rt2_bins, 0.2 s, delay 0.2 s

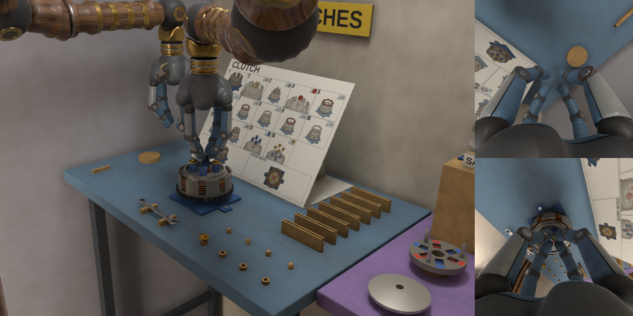R 536 403 933, 0 0 -100, 32 -95 0, 11, tips 0 -16 179, 14 1 178, 0 15 178, -16 0 179. L 614 643 933, 0 0 -100, -100 6 0, 26, tips 0 23 179, 23 0 179, 0 -23 179, -23 0 179. Base. Camera -71 -396 1307, 62 70 -36, 75 -66 1

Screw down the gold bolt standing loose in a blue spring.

0 128 128 128 129 129 204 238 128 128 128 129 127 129 128 128 128 128 128 128 128 128 128 128 128 128 220 128 128 128 128 128 128 128 128 128 128 128 128 128 128 128
